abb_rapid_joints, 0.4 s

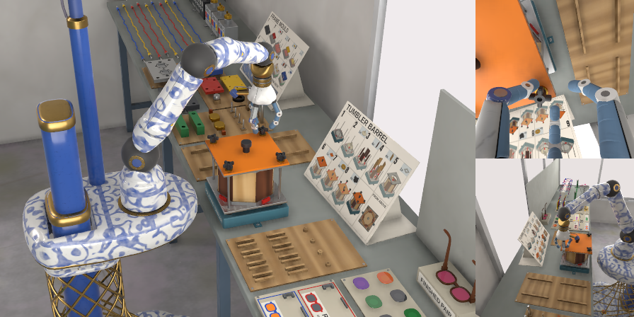R joints 23 28 55 97 -24 68 -3, 487 140 222, 0 0 -100, 76 66 0, 52, tips 0 -37 148, 28 17 146, -28 16 147. Torso joints 540. Base. Camera -224 -1748 1349, 27 80 -53, 95 -32 0
MoveAbsJ [23.5,27.7,55.5,97.3,-24.5,68.0,-2.6], vmax, fine, tool0;
g_MoveTo 52.2;
Set_thumb [0.0,-36.7,147.5];
Set_index [28.5,16.5,146.4];
Set_middle [-28.3,16.5,146.7];
Set_torso [540.1];
Set_base [0.0,0.0,0.0];

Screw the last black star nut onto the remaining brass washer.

MoveAbsJ [23.2,27.8,55.4,97.1,-24.5,68.0,-2.4], vmax, fine, tool0;
g_MoveTo 48.5;
Set_thumb [0.0,-30.7,146.6];
Set_index [28.6,16.7,147.1];
Set_middle [-27.7,16.2,146.6];
Set_base [0.2,0.0,0.0];
